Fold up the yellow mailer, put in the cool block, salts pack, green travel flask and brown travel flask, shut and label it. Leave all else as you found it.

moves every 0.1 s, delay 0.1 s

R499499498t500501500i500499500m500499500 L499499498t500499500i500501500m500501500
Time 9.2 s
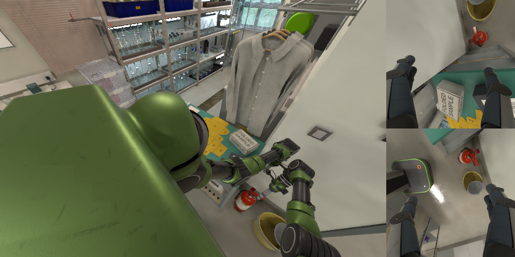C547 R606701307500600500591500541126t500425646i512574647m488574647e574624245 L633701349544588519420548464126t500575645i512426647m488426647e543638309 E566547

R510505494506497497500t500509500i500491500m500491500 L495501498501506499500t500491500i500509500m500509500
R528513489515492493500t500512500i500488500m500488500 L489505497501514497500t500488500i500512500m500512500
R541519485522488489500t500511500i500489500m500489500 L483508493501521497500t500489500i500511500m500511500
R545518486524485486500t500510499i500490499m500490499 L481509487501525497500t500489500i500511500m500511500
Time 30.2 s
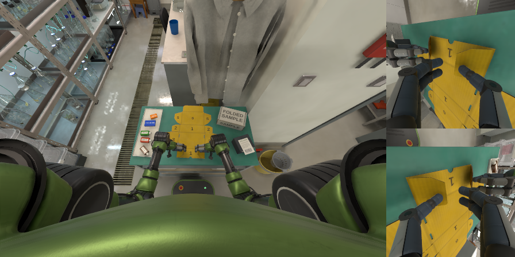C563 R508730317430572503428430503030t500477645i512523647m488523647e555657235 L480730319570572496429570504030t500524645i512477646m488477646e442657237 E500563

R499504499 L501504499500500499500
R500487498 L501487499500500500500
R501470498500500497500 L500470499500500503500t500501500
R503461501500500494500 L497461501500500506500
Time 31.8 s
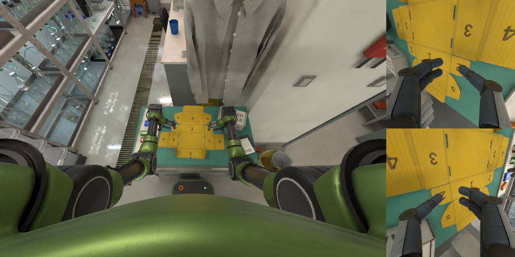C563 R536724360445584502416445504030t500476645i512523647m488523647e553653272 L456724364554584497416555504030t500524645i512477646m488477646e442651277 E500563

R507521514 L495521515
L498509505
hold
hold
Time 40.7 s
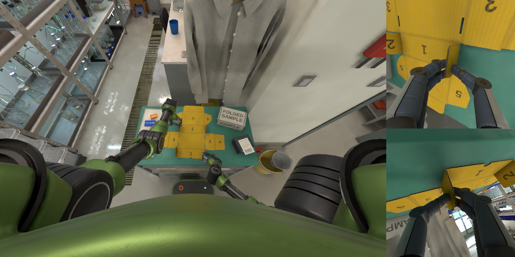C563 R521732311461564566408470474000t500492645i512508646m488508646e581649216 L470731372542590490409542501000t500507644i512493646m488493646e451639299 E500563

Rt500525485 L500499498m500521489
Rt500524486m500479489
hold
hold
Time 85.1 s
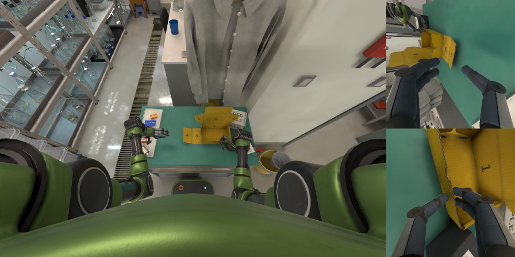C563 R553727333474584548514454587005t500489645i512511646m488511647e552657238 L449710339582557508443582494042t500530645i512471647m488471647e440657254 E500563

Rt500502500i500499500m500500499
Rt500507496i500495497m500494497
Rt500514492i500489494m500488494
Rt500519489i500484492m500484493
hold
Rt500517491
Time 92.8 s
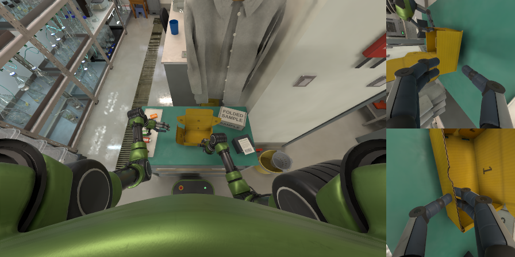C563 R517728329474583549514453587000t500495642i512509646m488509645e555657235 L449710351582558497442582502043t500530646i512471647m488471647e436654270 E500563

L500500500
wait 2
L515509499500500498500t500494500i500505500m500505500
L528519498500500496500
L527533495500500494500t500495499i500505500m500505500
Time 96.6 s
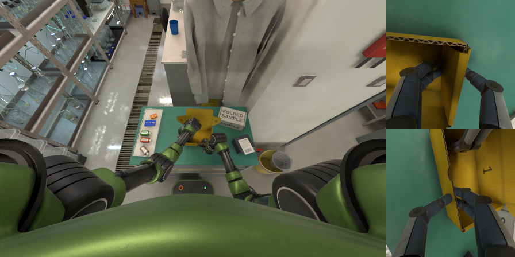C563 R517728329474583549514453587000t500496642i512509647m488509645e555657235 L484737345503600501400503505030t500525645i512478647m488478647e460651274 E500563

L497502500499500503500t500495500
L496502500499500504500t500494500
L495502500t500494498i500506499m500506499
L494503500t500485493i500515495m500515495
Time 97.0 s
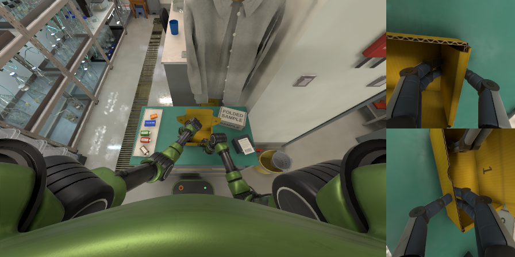C563 R517728329474583549514453587000t500496642i512509647m488509645e555657236 L483737346500600500400500505026t500520646i512477647m488477647e460650275 E500563

L494503500t500476488i500523491m500524491
L493503500t500475487i500525490m500526490
L493502500t500477488m500524491
Lt500478489
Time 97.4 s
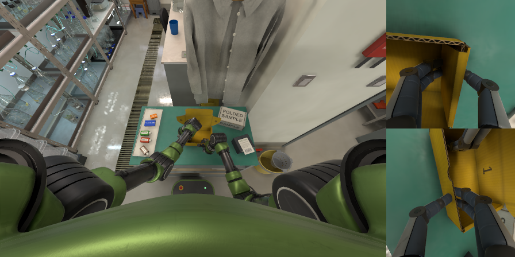C563 R517728329474583549514453587000t500496642i512509647m488509645e555657236 L482738346500600500400500505019t500516644i512480646m488480646e460650276 E500563

Li500520492
Lt500480490i500517493
L499499499500500501500
hold
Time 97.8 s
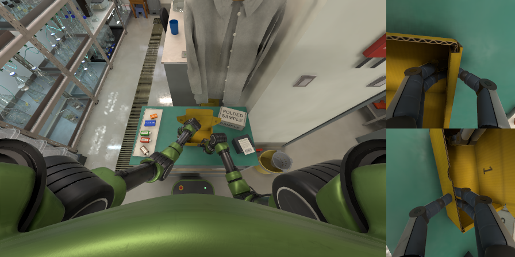C563 R517728329474583549514453587000t500496642i512509647m488509645e555657235 L481738345499600500400499505004t500510641i512489643m488489643e460650275 E500563

L500499499
hold
Rt500515491i500484492m500484493
R500505499t500505498i500494498m500494498 L499499499504500498500
R500504498t500499500i500501500m500501500 L499499498508500497500
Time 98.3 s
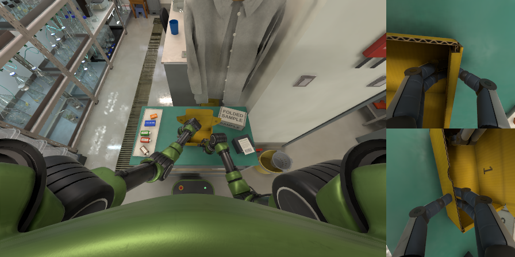C563 R517728329474583549514453587000t500496642i512509647m488509645e555657235 L481738345498600500400498505004t500510641i512489643m488489643e460650275 E500563

R500503498t500498500i500502500m500502500 L499499497511500495500
R500501498t500497500i500502500m500502500 L500499497511501495500
R501494498t500495501i500503500m500503500 L500500497512501495500
R502485498t500489503i500507500m500506501 L500500497512501495500
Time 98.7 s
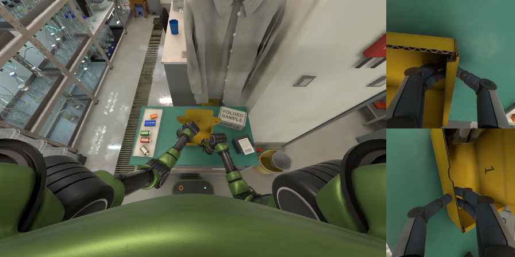C563 R517728328474584549514454587002t500493642i512512647m488512646e555657235 L481738345504599512400503505004t500510641i512489643m488489644e456653268 E500563

R503473496t500489503i500506500 L499501497512501494500t500484493i500514496m500515494
R501466496501498500500 L499501497511501495500
R494473501506490502500i500501500 L499501498508501496500
R486485509511481504500 L500501498505500498500t500483492i500515495m500517492
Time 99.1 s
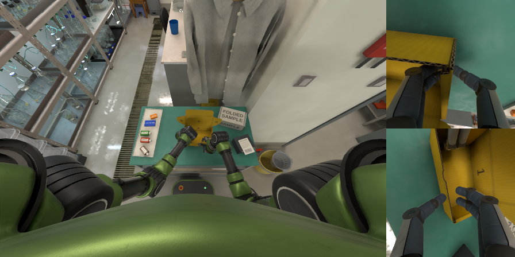C563 R518719328473583549513453587019t500482645i512518647m488517647e556657233 L481738345511596525401509507004t500510642i512489643m488489645e452656259 E500563

R481494515515475506500
R479497518517473506500 Lt500482492m500518491
R479497518517473505500
R479497517517473504500t500499501
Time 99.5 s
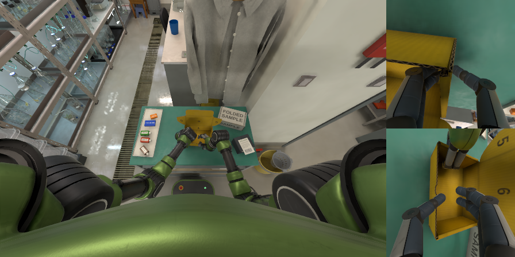C563 R511716333453571552492438578019t500482645i512518647m488518647e555657234 L481738345512595527401510507003t500510642i512490643m488489645e451656257 E500563

R479497517517473503500
R479497517518472502500
R479496518518472502500
R478497518518473501500
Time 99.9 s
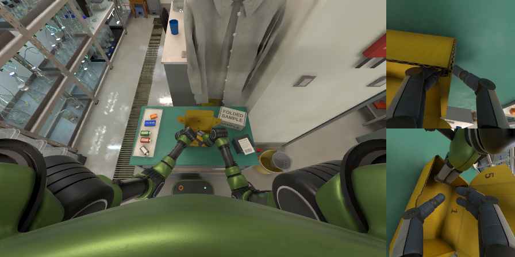C563 R503715340433559546471423556020t500481646i512518647m488518647e554657240 L481738345512595528401510507003t500510642i512489644m488489646e451656257 E500563

R478498518518473500500
R478498519518473499500 Lm500519489
R478498519518473498500
R478498518518473498500
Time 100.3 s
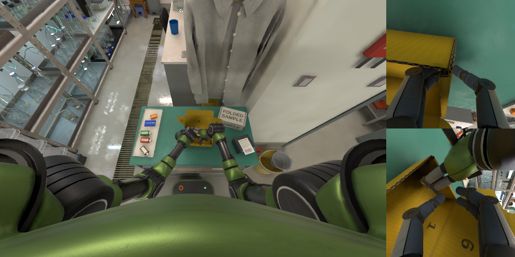C563 R494714346420550533457414525020t500481646i512518647m488518647e552657248 L481738345512595527401510507003t500510642i512489644m488489645e451656257 E500563

R478498518518473497500
R478499518518474496500
R479499518517475496500
R481500516515477496500
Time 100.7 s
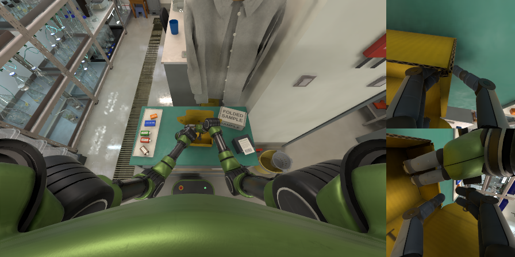C563 R486714353413548515451414490020t500481646i512518647m488518647e549656259 L481738345512595527401510507003t500510642i512489644m488489645e451656257 E500563

R487505510511485497500
R493511504
R498515500
R501515499
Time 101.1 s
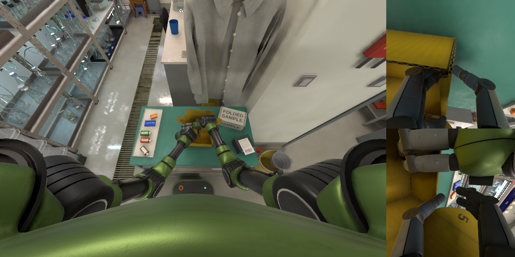C563 R482716356413549506452417471020t500481646i512518647m488518647e546654267 L481738344512595527401510507003t500510642i512489644m488489645e451656257 E500563

R502515498t500499500
R502514498 Lt500483492m500520489
R501515497t500492502
R501514496t500488504
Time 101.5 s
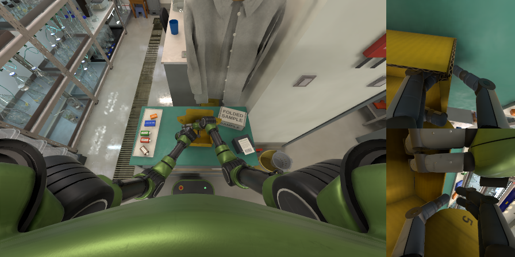C563 R482720357413549507452417471010t500491642i512518647m488518647e546654269 L481738344512596527401510507004t500510642i512489644m488489646e451656257 E500563

R501512495t500483506
Rt500479507
Rt500475508
Rt500472508 Lm500521488
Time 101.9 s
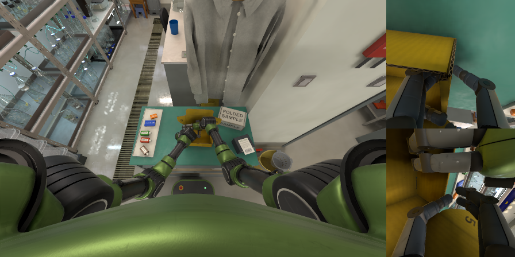C563 R482721358413548507452418470006t500495640i512518647m488518647e545653270 L481738345511596527401510507004t500510642i512489644m488489646e451656258 E500563

Rt500469509
R500510495t500466509 Lt500484493i500513496m500519489
R501512495t500463509 Lt500490496i500509498m500516491
R501516495t500460508 L499501500t500493498i500506499m500513492
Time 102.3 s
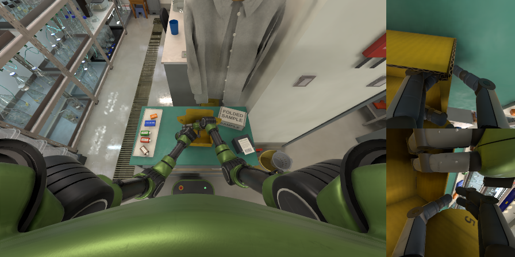C563 R482721358413548507452417470007t500494641i512518647m488518647e545653270 L481738345511596527401510507004t500510643i512489644m488489646e451656258 E500563

R501517495t500458508 Lt500496500i500503500m500511494
Rt500454508 Lt500498500m500509494
Lt500498500i500502500m500508495
Lt500499500m500507496
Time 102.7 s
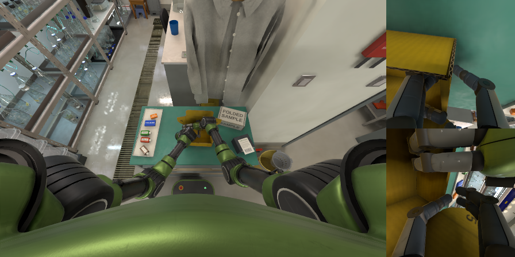C563 R482722359413548508452417470007t500494641i512518647m488518647e545653272 L481738346512595528401510507005t500511644i512488645m488488646e451656259 E500563

Lt500498500i500504500m500509496
R501515495t500453508m500501500 Lt500497499i500504499
R501507495t500449506i500505500m500505500 Lt500489496i500511496m500515493
R501496495 Lt500480490i500517492m500522488
R504485495 L492501500497499500500i500518492
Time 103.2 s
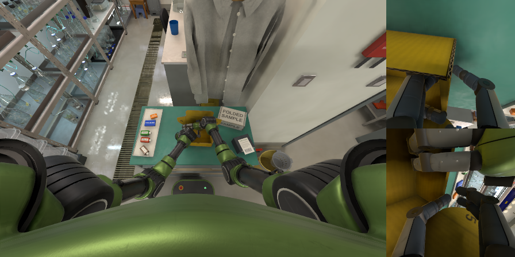C563 R482720358413548507452417471013t500490642i512520647m488520647e545653271 L481738346512595528401510507004t500510643i512489645m488488646e451656259 E500563

R512479496 L483501499493497500500m500523488
R527480492501501497500 L474501499493496501500i500519492
R541482487503503496500t500499500 L472501498496496500500
R552486480505504495500t500523499 L478501496499497500500
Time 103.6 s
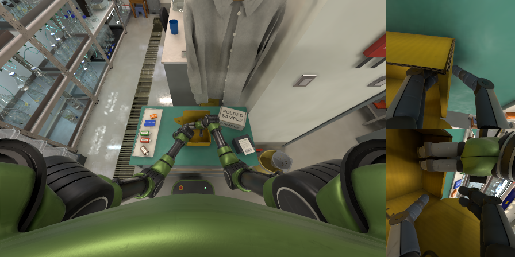C563 R488714355414550508450419471059t500447647i512523647m488523647e547655264 L476738344511597522401510504003t500509643i512488646m488488645e450656258 E500563

R555488476506505494500t500527499
R556489477507505494500t500518498 L494502497500499501500
R556490479507505494500
R557491482507505494500t500504499
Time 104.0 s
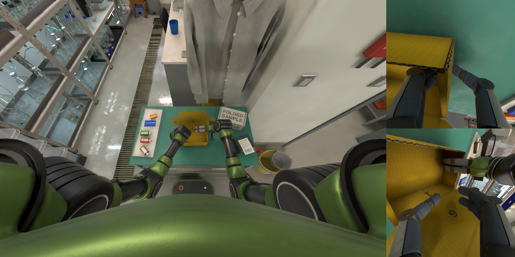C563 R509709348419556517442425468033t500473646i512523647m488523647e552657250 L472738344510597522401510502003t500509643i512488646m488489645e449656257 E500563

R557491483506505493500
R557491486506505493500
R558491488506505493500
R558491492507505493500
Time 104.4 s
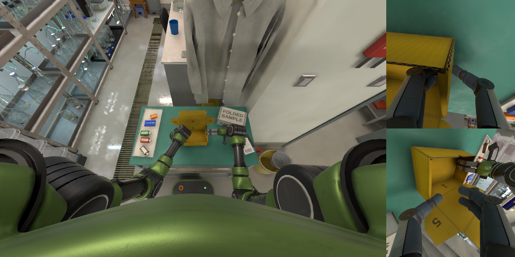C563 R529706343425560526434432467030t500476646i512523647m488523647e552657238 L471738344510597522400510502003t500509643i512488646m488489645e448656257 E500563

R558490495507505493500 Lt500483492i500520491
R556491499506505494500
R552492502505505494500
R542493503505504495500
